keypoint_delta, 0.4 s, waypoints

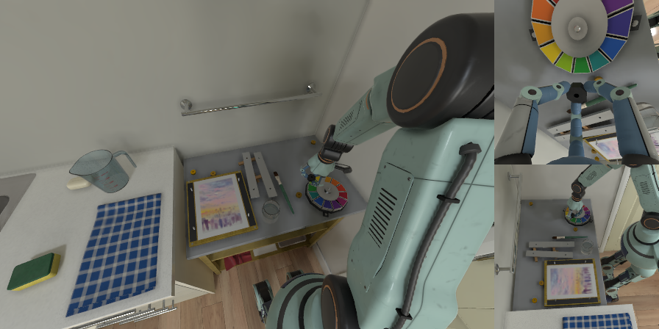R 277 598 416, 1 99 13, -77 8 -63, 27, tips 0 -20 146, 18 11 146, -20 11 146. Base. Camera 700, 0 78 63, 100 0 0

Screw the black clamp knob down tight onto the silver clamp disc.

R580509475490502488513499508t500515493i481489489m520489489 B500500500
